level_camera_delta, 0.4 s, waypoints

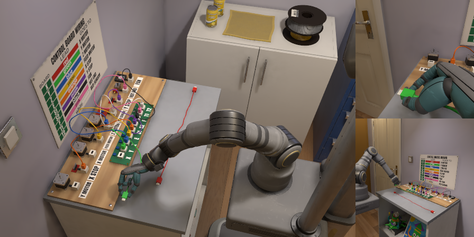R -172 1047 624, -23 69 -69, -97 -8 25, 5, tips 13 27 104, 13 52 105, 6 37 54. Base. Camera 1960, 0 74 68, 100 0 0

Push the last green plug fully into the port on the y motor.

R485440503529474516495t500506499i501493498m500500502 B500500500
